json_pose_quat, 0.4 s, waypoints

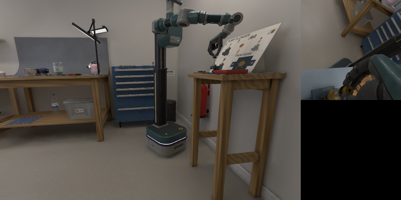R 587 -90 992, 0 2 -100, -93 -37 -1, 11, tips 17 34 125, 24 58 124, 7 61 125, -10 42 57, -22 41 52. Base. Camera 1120 -1023 884, -79 57 -20, 59 81 -2
{"arm": {"position": [0.587, -0.090, 0.992], "rotation": [0.010, -0.829, 0.559, 0.006], "gripper": 0.011, "thumb": [0.017, 0.034, 0.125], "index": [0.024, 0.058, 0.124], "middle": [0.007, 0.061, 0.125], "ring": [-0.010, 0.042, 0.057], "little": [-0.022, 0.041, 0.052]}, "base": [0.000, 0.000, 0.000]}

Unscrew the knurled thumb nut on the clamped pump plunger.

{"arm": {"rotation": [0.003, -0.990, 0.142, 0.000], "gripper": 0.000, "thumb": [0.015, 0.052, 0.118], "index": [0.022, 0.053, 0.123], "middle": [0.005, 0.052, 0.122], "little": [-0.021, 0.041, 0.051]}}
